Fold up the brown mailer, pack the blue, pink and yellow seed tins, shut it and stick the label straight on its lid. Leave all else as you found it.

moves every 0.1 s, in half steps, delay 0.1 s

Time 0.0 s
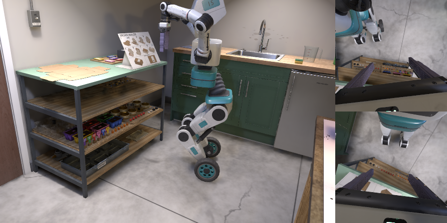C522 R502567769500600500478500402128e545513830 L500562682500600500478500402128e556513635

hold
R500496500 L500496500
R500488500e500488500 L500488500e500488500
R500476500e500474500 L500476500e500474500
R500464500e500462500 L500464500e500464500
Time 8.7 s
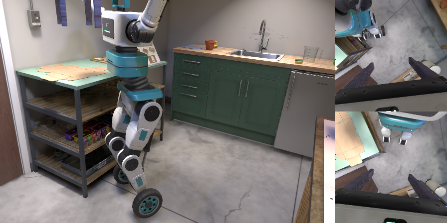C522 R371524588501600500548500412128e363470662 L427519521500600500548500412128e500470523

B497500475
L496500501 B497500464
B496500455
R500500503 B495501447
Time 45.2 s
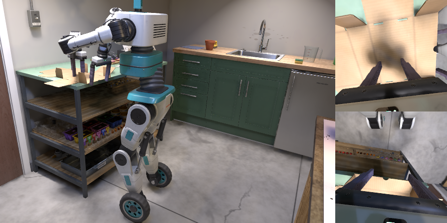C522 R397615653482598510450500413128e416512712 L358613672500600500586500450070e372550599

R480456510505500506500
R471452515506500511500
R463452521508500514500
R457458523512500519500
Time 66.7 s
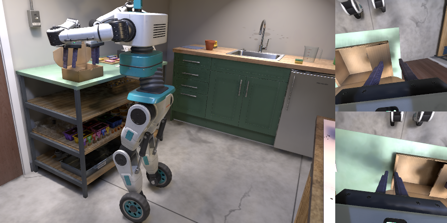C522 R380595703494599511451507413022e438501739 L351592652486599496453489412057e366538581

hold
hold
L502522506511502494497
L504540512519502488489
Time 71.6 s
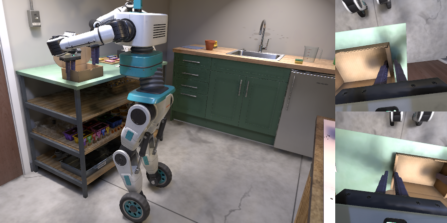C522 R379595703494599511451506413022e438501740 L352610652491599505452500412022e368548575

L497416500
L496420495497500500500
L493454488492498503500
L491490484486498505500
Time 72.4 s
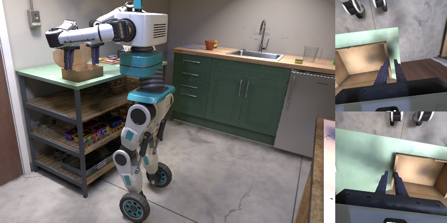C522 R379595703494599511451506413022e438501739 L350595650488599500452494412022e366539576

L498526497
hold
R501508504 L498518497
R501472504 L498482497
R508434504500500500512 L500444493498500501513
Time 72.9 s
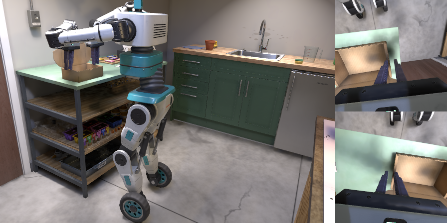C522 R379595703494599511451506413022e438501739 L350595650488599500452494412022e366539576

R540432500500500507500e549456518 L518434468505500506500e493446455
R577460499501498512525e568462533 L540458434509500508525e498458411
R594478501501498512500e580472539 L550474417510502507500
R592482502501500512513e583484540 L548478418510502507530
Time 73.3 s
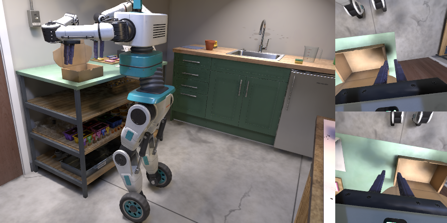C522 R388583703489599511451504413047e448493744 L354584642484599503453495412030e365531567

R594482501501500512500e586494537 L548478418510500507500
R590482502501498512500e583500532 L546478422509500506500
R556490500e551504521 L530486450
Re516500505 L509498483502500499500
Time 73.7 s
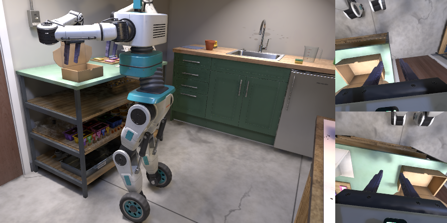C522 R408579704479597512452500412060e467491752 L364579625478597511452499412060e371530545

R498504501
R498502501
R503500500500500500500
hold
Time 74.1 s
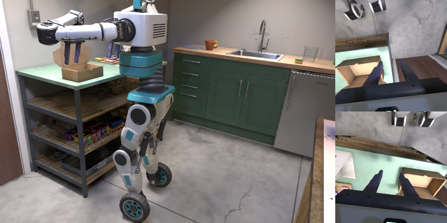C522 R410579704479597512452500412060e469492753 L365579623479597512452500412060e372530542

L501500502
L503498500
hold
hold
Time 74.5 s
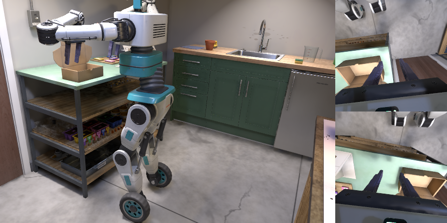C522 R410579704479597512452500412060e469492753 L366578623479597512452500412060e372530542

hold
B500500501
B500500506
B500500512
B500500518
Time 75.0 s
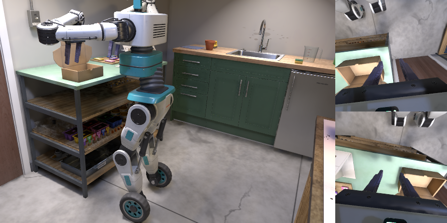C522 R410579704479597511453500412060e468492753 L366578622479597512453500412060e372530542

B500500524
R499500498 L499502498 B500500530
B499500536
B499500542
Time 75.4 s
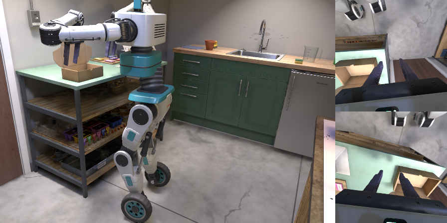C522 R405579699478597510459500409060e459492752 L367578614478597510459500409060e379530534

L502500499 B500500548
B500500553
B499500557
R499500498 B499500561
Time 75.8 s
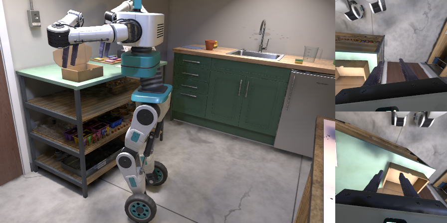C522 R395579687477597507472500404060e441492748 L369579599477597507472500404060e393530521

B499500566
B500500570
B500500573
L502500499 B499500576
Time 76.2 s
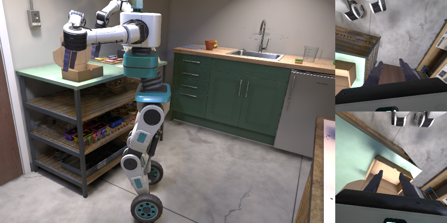C522 R385579670476597502492500400060e418492738 L377579578476597502492500400060e416530506

B499500579
B499500581
B499500582
B499500584
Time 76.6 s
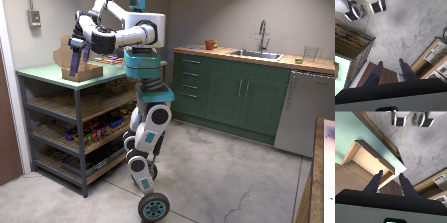C522 R377579647476597496516500401060e393492721 L392578555476597497515500401060e446530495

B499500585
B499500585
B499500585
B499500584
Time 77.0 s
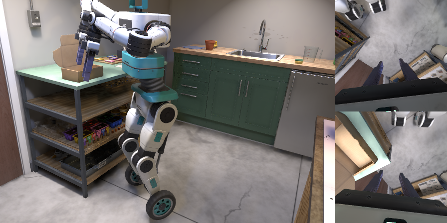C522 R376579620478597491540500408060e372492696 L413579536478597491540500408060e481530491

B499500583
B499500581
B499499580
B499499577
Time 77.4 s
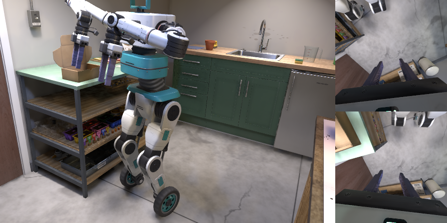C522 R381579595481597485562500421060e358492668 L438579523481597485562500421060e515530497

B500500574
B500500571
B499500568
B499500564
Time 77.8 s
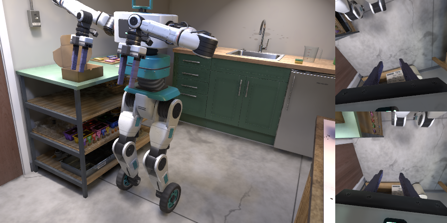C522 R390579574485597481578500438060e352492640 L462579517484597481578500437060e543530508

B499500559
L499500498 B500500554
B500500549
R498500501 B500500544
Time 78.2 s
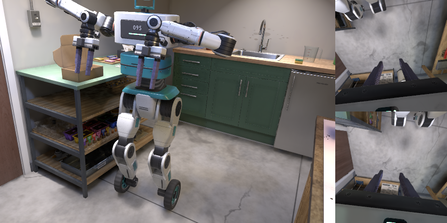C522 R401579559488597479588500453060e352492617 L483578516488597479588500453060e563530522

B499500539
B499500533
B500500526
B500500520
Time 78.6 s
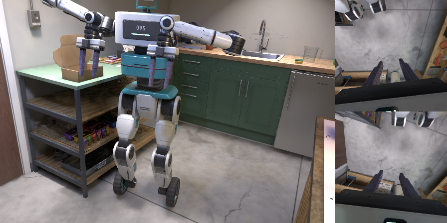C522 R410579551491597478593500464060e354492602 L496578517491597477593500464060e575530534

L497500500 B500500515
R498500501 B500500509
B499500502
B493500494
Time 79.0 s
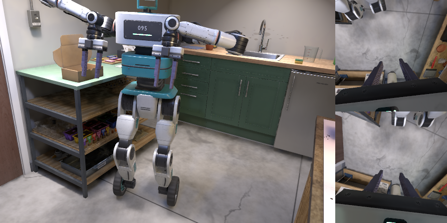C522 R414579547492597477595500468060e355492596 L501578518492597477595500468060e579530538

B485500486
B475501478
L500498503 B466501471
B458501464
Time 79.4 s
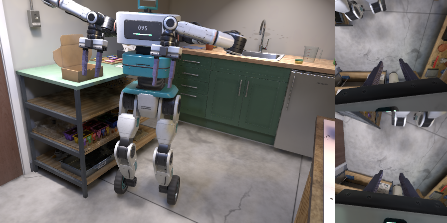C522 R412579555491597478594500465060e355492607 L498579523491597478593500465060e577530540

R500500503 L498500501 B452502458
B446503452
R501498502500502500500 B440503448
R501498502 L501498502 B436503444
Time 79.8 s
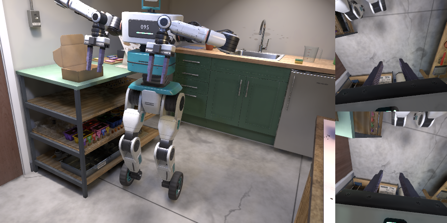C522 R409579584489597479588500453060e359492642 L490579541489597479588500453060e571530548

B433503441
B432504440
R500500500 L500500500 B431504439
B431504439
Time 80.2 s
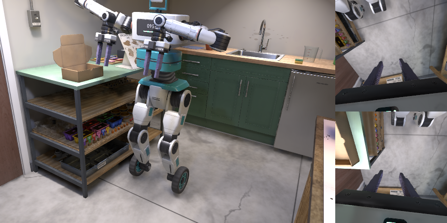C522 R411579625485597481578500438060e372492691 L484578568485597481579500438060e564530561

B433504441
B436503444
B440503448
B445503452
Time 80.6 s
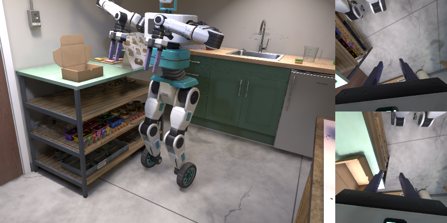C522 R421579665482597484566500425060e394492737 L482578596482597484566500425060e560530574

B452502457
B459501463
B466501470
L500502497 B475501478
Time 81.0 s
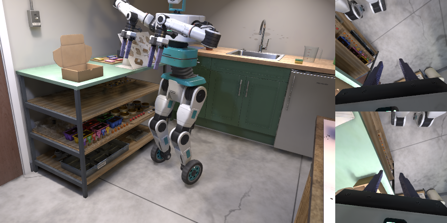C522 R432579694480597486555500417060e416492768 L484578617480597486556500417060e558530585

R500500497 B484500486
L500502497 B493500494
R498502497
hold
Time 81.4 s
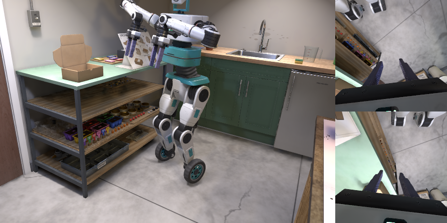C522 R438579703479597487551500414060e424492778 L486578624479597487552500415060e559530589

hold
hold
R492498463491506469506
R480492425481512439513
